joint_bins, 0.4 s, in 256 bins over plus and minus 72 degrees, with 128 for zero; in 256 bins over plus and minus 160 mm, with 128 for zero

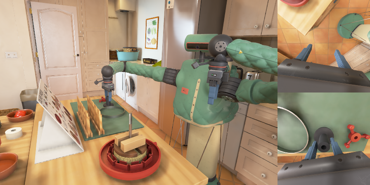R joints 107 80 -101 128 -84 93 47, 566 -427 64, 0 0 -100, 0 -100 0, 43. L joints 126 72 -94 131 118 -105 -8, 492 340 262, 0 0 -100, -94 -34 0, 76. Torso joints 545. Base. Camera 1150 674 476, -60 -75 -28, -79 62 2

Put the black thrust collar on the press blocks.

128 128 128 128 128 128 128 1 128 128 128 128 128 128 128 176 128 128 128 128
